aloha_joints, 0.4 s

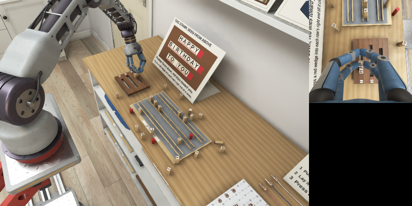R joints -38 65 71 -23 62 -128, 748 313 91, 0 -44 -90, -100 0 0, 0, tips 18 -7 146, 18 4 146, -18 13 146, -18 -11 146. Torso joints 540. Base. Camera 295 -554 834, 38 59 -72, 85 -53 1
[-0.661, 1.141, 1.240, -0.409, 1.088, -2.228, 0.00, 0.018, -0.007, 0.146, 0.018, 0.004, 0.146, -0.018, 0.013, 0.146, -0.018, -0.011, 0.146, 0.540, 0.000, 0.000, 0.000]

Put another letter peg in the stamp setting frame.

[-0.661, 1.176, 1.226, -0.412, 1.067, -2.220, 0.00, 0.018, 0.004, 0.140, 0.018, -0.013, 0.136, -0.018, -0.005, 0.138, -0.018, 0.008, 0.137, 0.540, 0.000, 0.000, 0.000]
